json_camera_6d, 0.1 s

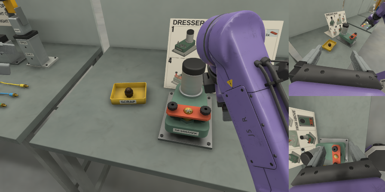R 201 12 443, 36 46 82, -7 88 -46, 75. L -361 -99 477, 88 1 48, 36 64 -68, 94. Base. Camera 1391, -7 -74 -67
{"right": {"position": [0.201, 0.012, 0.443], "rotation": [0.932, -0.109, -0.347, -0.069, 0.884, -0.463], "gripper": 0.075}, "left": {"position": [-0.361, -0.099, 0.477], "rotation": [0.310, -0.767, -0.562, 0.364, 0.642, -0.675], "gripper": 0.094}, "base": [0.000, 0.000, 0.000]}

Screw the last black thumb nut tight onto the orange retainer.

{"done": true}
